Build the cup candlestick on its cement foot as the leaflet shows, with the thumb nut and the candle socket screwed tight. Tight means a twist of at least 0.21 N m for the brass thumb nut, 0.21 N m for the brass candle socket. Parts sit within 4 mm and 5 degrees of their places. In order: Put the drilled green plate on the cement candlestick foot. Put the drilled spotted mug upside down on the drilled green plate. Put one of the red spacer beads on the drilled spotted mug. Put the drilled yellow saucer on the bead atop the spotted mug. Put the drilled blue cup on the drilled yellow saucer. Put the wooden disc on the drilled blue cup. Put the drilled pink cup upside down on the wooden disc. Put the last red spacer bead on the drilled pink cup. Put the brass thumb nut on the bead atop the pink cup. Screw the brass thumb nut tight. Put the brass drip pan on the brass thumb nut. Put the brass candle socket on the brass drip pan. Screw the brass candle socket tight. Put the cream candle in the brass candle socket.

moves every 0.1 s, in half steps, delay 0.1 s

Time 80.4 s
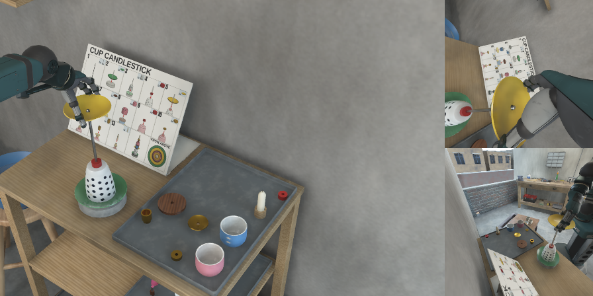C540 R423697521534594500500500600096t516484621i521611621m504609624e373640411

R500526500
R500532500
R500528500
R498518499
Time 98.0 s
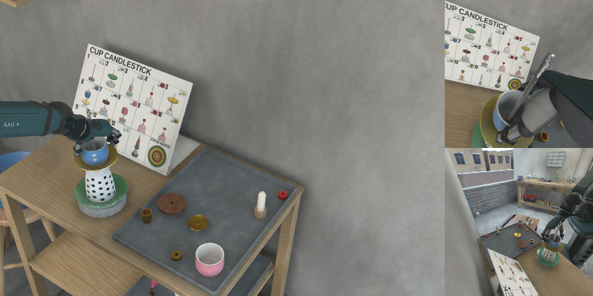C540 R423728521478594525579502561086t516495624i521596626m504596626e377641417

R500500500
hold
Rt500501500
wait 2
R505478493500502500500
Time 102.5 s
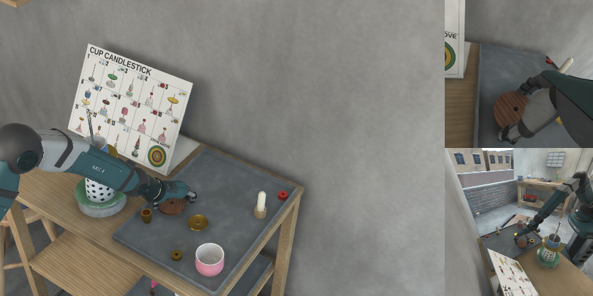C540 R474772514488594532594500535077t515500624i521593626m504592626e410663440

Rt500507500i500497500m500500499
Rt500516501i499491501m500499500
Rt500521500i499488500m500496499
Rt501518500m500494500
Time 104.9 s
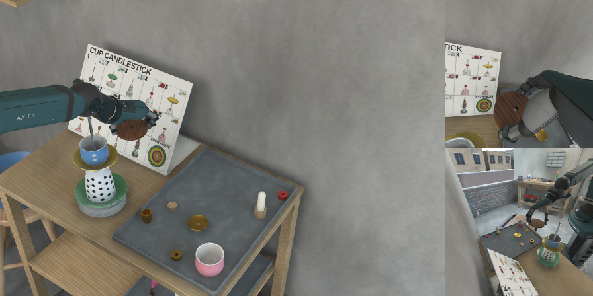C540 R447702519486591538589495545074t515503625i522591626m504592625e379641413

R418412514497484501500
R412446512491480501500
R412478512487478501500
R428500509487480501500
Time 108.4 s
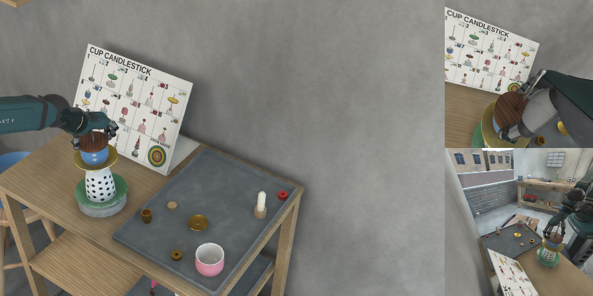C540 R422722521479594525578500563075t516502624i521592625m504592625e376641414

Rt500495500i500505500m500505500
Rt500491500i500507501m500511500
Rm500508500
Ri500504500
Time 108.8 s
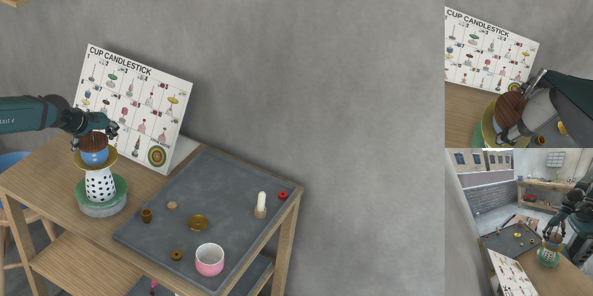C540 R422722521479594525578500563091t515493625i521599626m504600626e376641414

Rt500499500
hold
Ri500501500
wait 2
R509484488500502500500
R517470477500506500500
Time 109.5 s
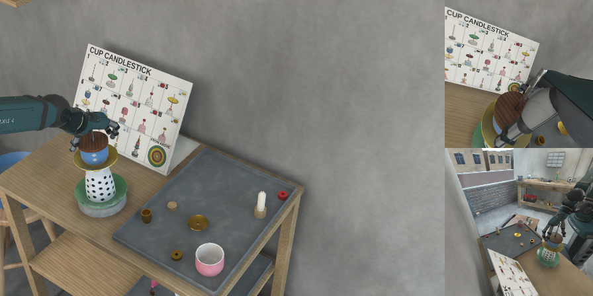C540 R422722521479594525578500563095t515491624i521601626m504602626e376641414

R530466460500510500500
R544472450502516501500
R561490439510526502500
R574506434519536501500
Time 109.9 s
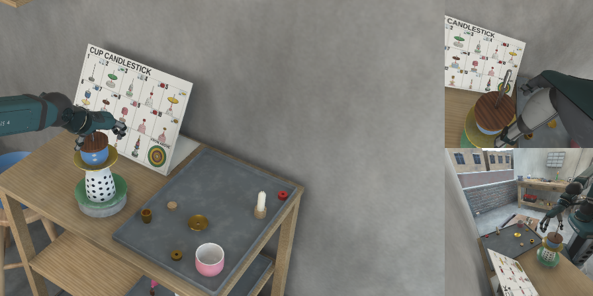C540 R430716513481594529583500555095t515491624i521601626m504602625e374640409

R583520433525542501500
R585526433529544502500
R586532434531544503500
R587536432532542501500
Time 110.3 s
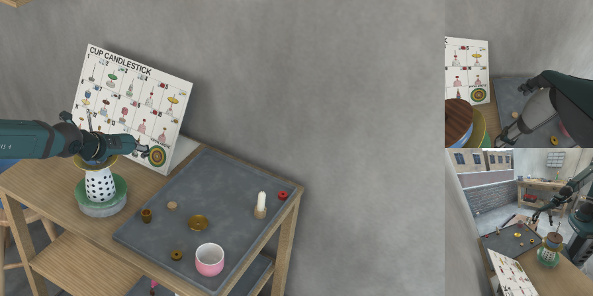C540 R449720499493584554597494523095t515491624i521601626m504602625e373639404

R588542430532542499500
R589546428532542499500
R589552427533540497500
R589556427536540496500
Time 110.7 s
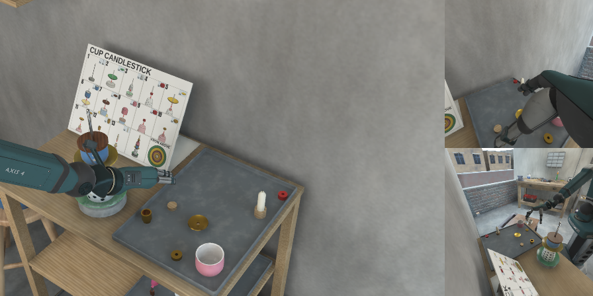C540 R465728488508571570600492496095t515491624i521601626m504602625e377640406

R589560427536538494500
R589564428536536494500
R589566428537534492500
R586564430537532492500
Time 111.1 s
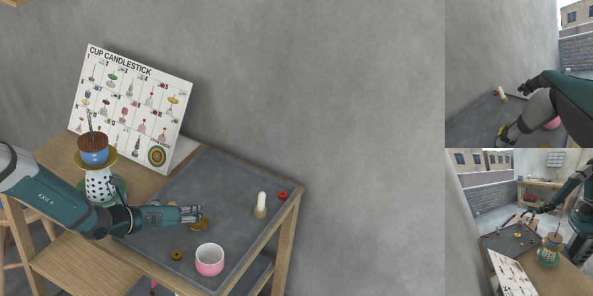C540 R484739475530551581595494469095t515491624i521601626m504602625e394644413

R576556434533526493500
R563548445526522493500
R548538458519516494500
R535526470515510495500
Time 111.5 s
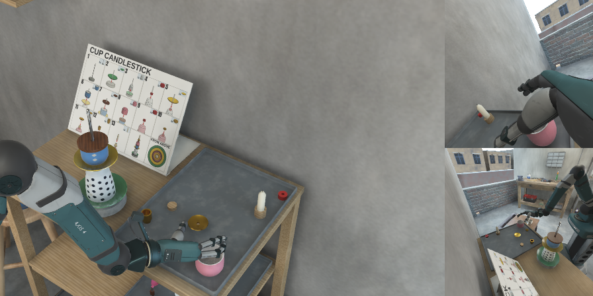C540 R500749464546531583588499452095t515491624i521601626m504602625e414655418

R517512483508506496500
hold
R501500496
hold
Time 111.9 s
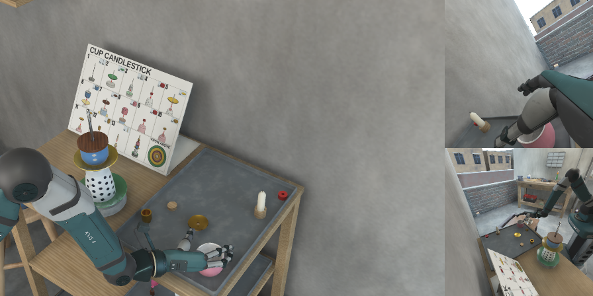C540 R503752461549526583586500449095t515491624i521601626m504602625e420660419

hold
hold
R500518500
R500536500
R499546502
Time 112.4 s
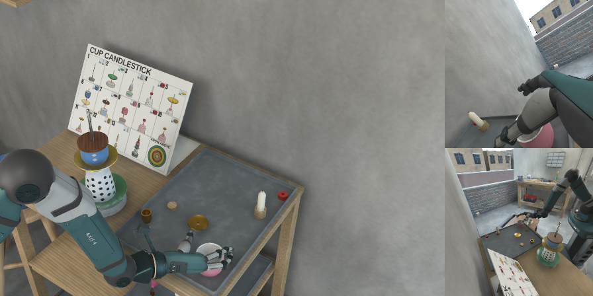C540 R503754461549526583586500449095t515491624i521601626m504602625e421661419

R499546502
R500546500
R500544500
R500536500
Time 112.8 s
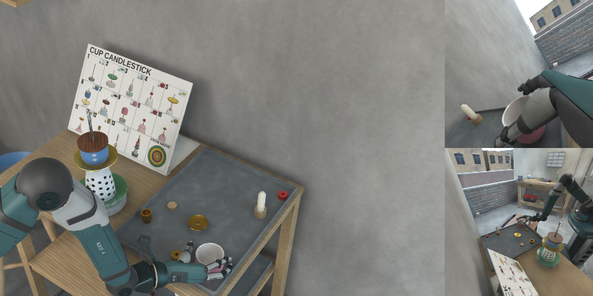C540 R503764461549526583586500449095t515491624i521601626m504602625e427668422

R500530500
R501518498
hold
hold
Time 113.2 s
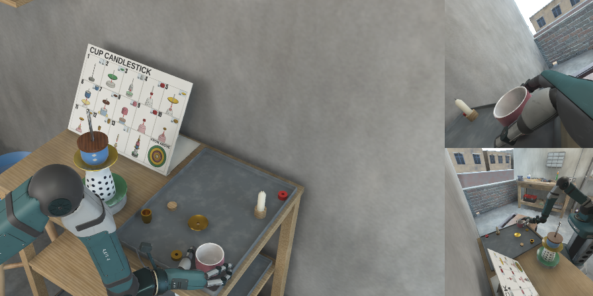C540 R503769461549526583586500449095t515491624i521601626m504602625e431673423

Rt500505501i500498500m500496500
Ri500498500
Rt500505500i500499499m500495500
Rm500495500
Rt500502499i500504498m500495500
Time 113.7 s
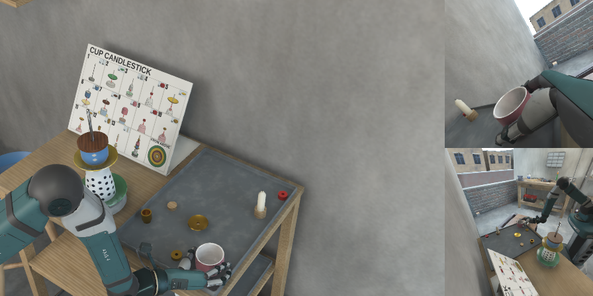C540 R503769461549526583586500449085t516496625i521595627m504598625e431673423

Rt499503500i500504498m500495500
Rt499505500i500509498m500495500
Rt500505500m500495500
Rt500504500m500495500
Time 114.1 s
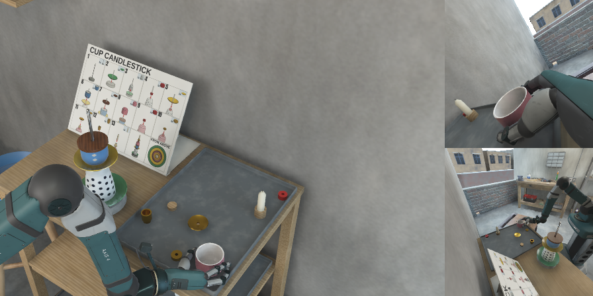C540 R503769461549526583586500449079t515500625i521597627m504592625e431673423

Rt500504500m500495500
Rt500504500m500495500
Rt500501500m501500500
Rt500512500i500494501m500496499
Rt501525498i499485503m500492498
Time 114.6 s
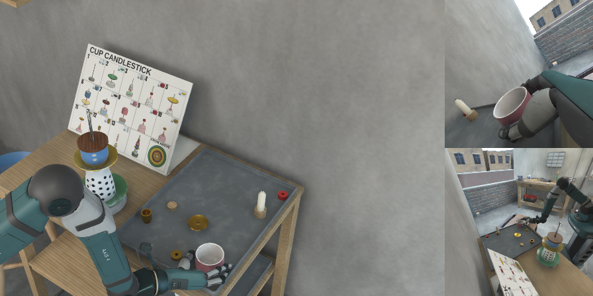C540 R503769461549526583586500449074t515505624i521600626m504587625e431673423

Rt502535495i499479503m500487498
Ri500485502m500486498
Rt502535494i500486501m500485498
Ri500488501m500486498
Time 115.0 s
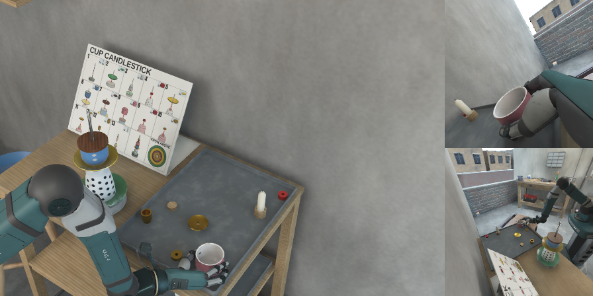C540 R503769461549526583586500449067t515507625i521591628m504586625e431673423

hold
R499496502
R499478502
R500452500
R498428499498500499500
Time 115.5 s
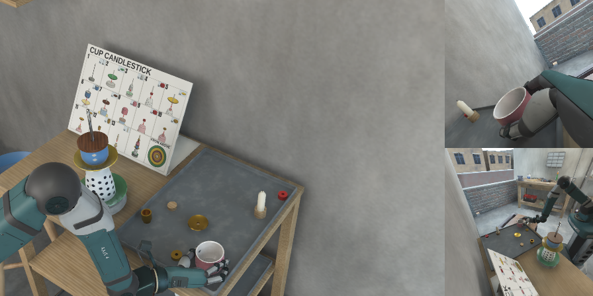C540 R503766461549526583586500449067t515506625i521591628m503585625e430672423

R495414502496498499500
R489408511489496494500
R482410519483492489500
R473418526475488486500
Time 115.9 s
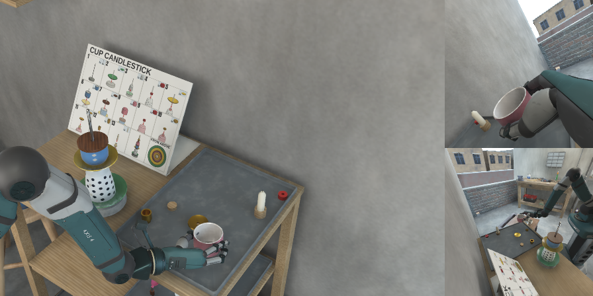C540 R502748462548529583587495451067t515506625i521591628m503585625e419659419

R467428532468484482500
R457438540462482477500
R453444545459480474500
R449446545457480471500
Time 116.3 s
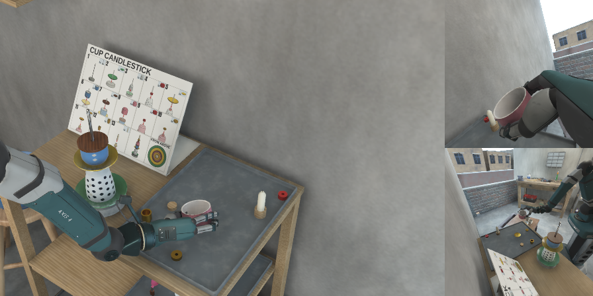C540 R494734469544542579589471466067t515506625i521591628m503585625e405649415

R449448545456480469500
R447452544458480469500
R447452544459480468500
R448454542459480466500
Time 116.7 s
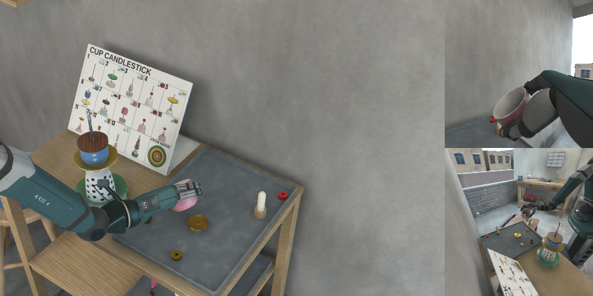C540 R483724477544556570583444492067t515506625i521591628m503585625e392644412

R448454542459480466500i500490501m501488499
R449456541461482466500
R447456538462482464500
R447458538463482463500
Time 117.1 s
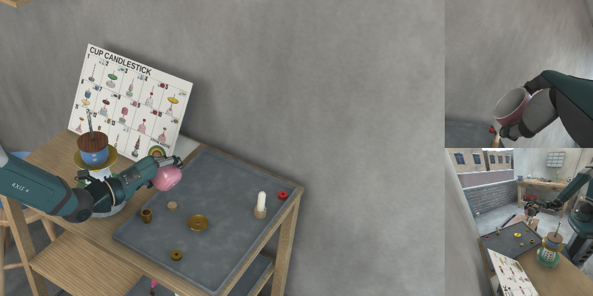C540 R473715484551562559564427522067t515506625i521591628m504585625e382641408

R448460536463482463500
R449460534463484461500
R451460533466484460500
R453460534467484458500
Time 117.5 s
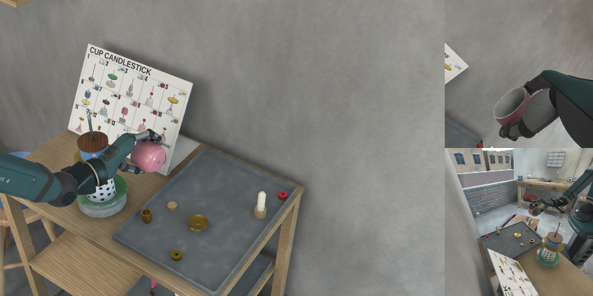C540 R461705491565559548534421552067t515506625i521591628m504585626e372639402

R454460532467486456500
R455460530467486456500
R457460531469488457500
R459460530470488455500t503537494
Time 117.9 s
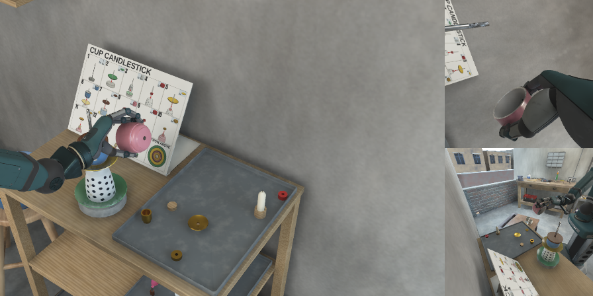C540 R454697496577548542507428570067t515506625i521591628m504585626e368639399

R459460530471490453500
R457462531473490452500
R456468533475490452500
R455474534476490450500
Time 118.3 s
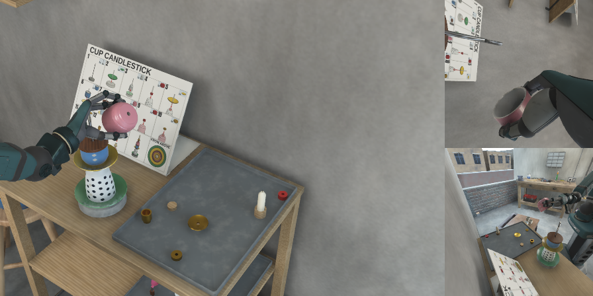C540 R446688502587527540479447582067t516506625i521591628m504585626e365639395

R452478538476490450500
R449486541478490451500
R447492544480490450500
R446498546483492453500
